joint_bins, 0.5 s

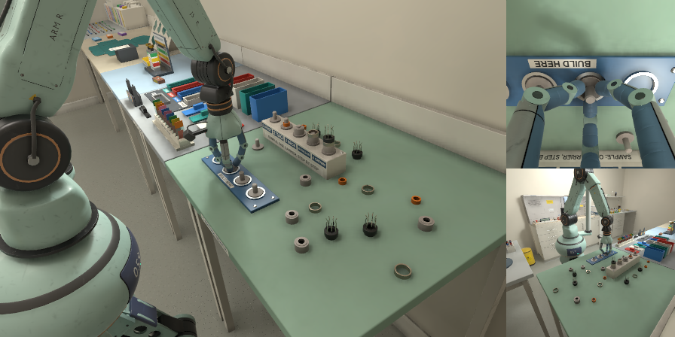R joints -31 23 125 -9 25 -37, 316 207 29, 0 0 -100, 22 97 0, 15, tips 0 -16 146, 13 8 146, -13 7 146. Torso joints 277. Base. Camera 259 -559 497, 13 83 -54, 97 -22 -11

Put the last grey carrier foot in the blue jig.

128 124 128 129 132 146 41 128 128 128 129 128 128 127 128 128 128 128 128 128
